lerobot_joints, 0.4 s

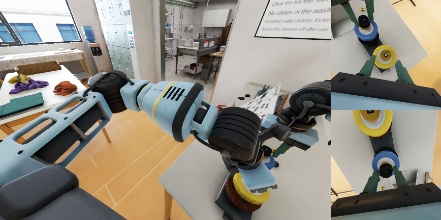R joints 126 38 -94 92 -84 91 -105, 549 -201 985, 1 0 -100, 35 94 0, 40. L joints 124 11 -90 112 -105 61 41, 413 -128 1005, 23 -51 -83, -91 -42 0, 54. Torso joints 407. Base. Camera 193 35 1327, 73 32 -60, 40 -92 0
{"right_j1.pos": 125.7, "right_j2.pos": 37.7, "right_j3.pos": -93.9, "right_j4.pos": 92.0, "right_j5.pos": -83.6, "right_j6.pos": 91.1, "right_j7.pos": -105.3, "right_grip.pos": 36, "left_j1.pos": 124.0, "left_j2.pos": 10.9, "left_j3.pos": -90.2, "left_j4.pos": 111.8, "left_j5.pos": -104.6, "left_j6.pos": 61.2, "left_j7.pos": 41.3, "left_grip.pos": 49, "t1.pos": 407.1, "forward.pos": 0.0, "left.pos": 0.0, "turn_left.pos": 0.0}

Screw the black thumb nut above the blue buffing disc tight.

{"right_j1.pos": 125.7, "right_j2.pos": 37.6, "right_j3.pos": -93.9, "right_j4.pos": 92.0, "right_j5.pos": -83.6, "right_j6.pos": 91.1, "right_j7.pos": -105.6, "right_grip.pos": 19, "left_j1.pos": 124.0, "left_j2.pos": 10.9, "left_j3.pos": -90.2, "left_j4.pos": 111.8, "left_j5.pos": -104.6, "left_j6.pos": 61.2, "left_j7.pos": 41.3, "left_grip.pos": 49, "t1.pos": 407.1, "forward.pos": -0.1, "left.pos": 0.2, "turn_left.pos": 0.0}
